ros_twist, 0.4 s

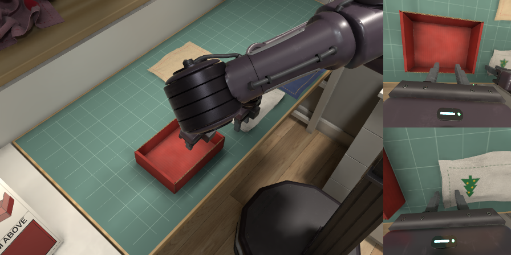R 341 83 14, 3 -4 -100, 0 -100 4, 38. L 364 298 115, 20 -9 -98, -1 -100 9, 39. Base. Camera -25 783 979, 39 -47 -79, -74 -67 3

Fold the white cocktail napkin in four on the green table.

right_twist: {linear: {x: -0.004, y: -0.001, z: 0.001}, angular: {x: 0.00, y: 0.00, z: 0.00}}
right_gripper: {position: 0.038}
left_twist: {linear: {x: 0.000, y: 0.000, z: 0.000}, angular: {x: 0.00, y: 0.00, z: 0.00}}
left_gripper: {position: 0.039}
cmd_vel: {linear: {x: 0.000, y: 0.000}, angular: {z: 0.000}}
